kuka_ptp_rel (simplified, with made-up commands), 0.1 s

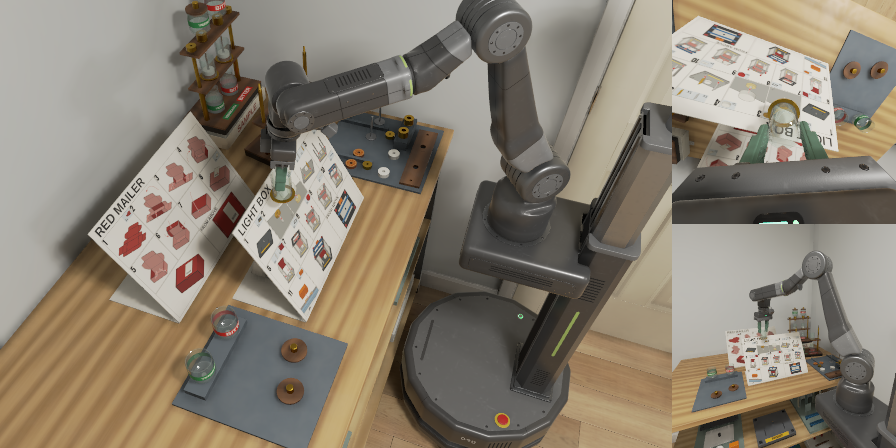R joints -36 33 67 -2 73 14, 564 275 318, 13 6 -99, -38 92 1, 42. Torso joints 534. Base. Camera 162 1042 1165, 22 -61 -76, -94 -34 0

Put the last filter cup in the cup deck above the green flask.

PTP_REL {A1 2.72, A2 -0.67, A3 -0.48, A4 0.40, A5 1.10, A6 -2.81}
GRIP(32.0)
